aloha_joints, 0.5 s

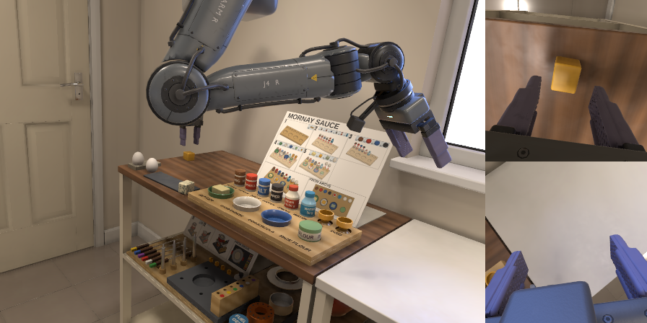R joints -31 4 0 138 2 -69 -3, 373 -262 294, 61 -4 -79, 5 -100 9, 94. L joints 5 86 -105 79 10 8 29, -9 661 78, 0 0 -100, 89 45 0, 54. Torso joints 647. Base. Camera -137 -888 453, 22 94 -27, 98 -20 9
[0.084, 1.504, -1.827, 1.370, 0.176, 0.135, 0.513, 0.58, -0.548, 0.070, -0.001, 2.413, 0.034, -1.208, -0.059, 1.00, 0.647, 0.000, 0.000, 0.000]

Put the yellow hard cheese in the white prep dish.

[0.120, 1.418, -1.889, 1.277, 0.198, 0.137, 0.548, 0.58, -0.548, 0.070, -0.001, 2.414, 0.034, -1.209, -0.059, 1.00, 0.647, 0.000, 0.000, 0.000]
